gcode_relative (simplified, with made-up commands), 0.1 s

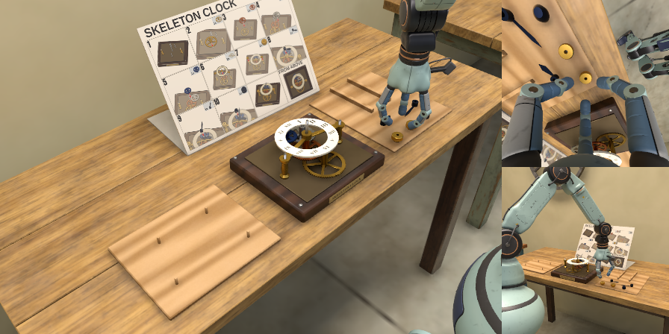R 301 -343 71, 0 0 -100, -26 97 0, 41, tips 0 -29 146, 24 14 147, -24 14 147. Base. Camera 60 620 758, 42 -62 -66, -84 -54 -3

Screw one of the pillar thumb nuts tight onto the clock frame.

G91 G1 X-0.1 Y-0.1 Z-5.3 A0.0 B0.0 C0.0 S40.5
